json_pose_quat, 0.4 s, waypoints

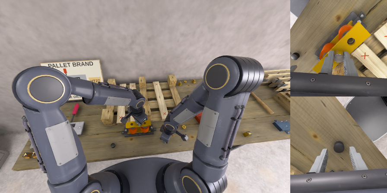R 290 -164 825, 0 0 -100, -79 62 0, 46. L 370 0 911, 0 0 -100, 79 62 0, 20. Base. Camera 50 -8 1521, 65 -7 -76, -10 -99 0
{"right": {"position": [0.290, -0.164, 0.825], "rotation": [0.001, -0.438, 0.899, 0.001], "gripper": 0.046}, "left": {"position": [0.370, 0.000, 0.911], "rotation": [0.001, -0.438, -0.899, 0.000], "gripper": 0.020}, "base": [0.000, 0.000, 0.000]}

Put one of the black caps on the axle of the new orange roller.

{"right": {"position": [0.290, -0.163, 0.813], "rotation": [0.002, -0.438, 0.899, 0.001]}, "left": {"position": [0.370, 0.000, 0.905], "gripper": 0.000}}
